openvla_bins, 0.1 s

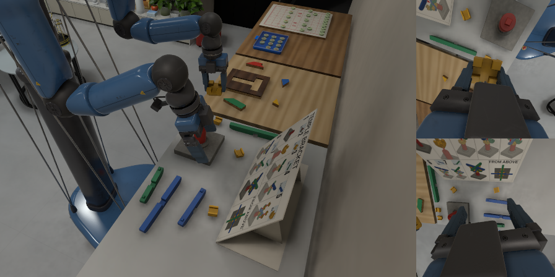R -5 11 748, 33 65 69, -21 76 -62, 94. L 27 -187 1058, 9 77 63, -97 -8 23, 54. Base. Camera 842, 2 -70 -72

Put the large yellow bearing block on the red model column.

128 128 128 128 128 128 255 121 144 125 126 129 135 117 128 128 128
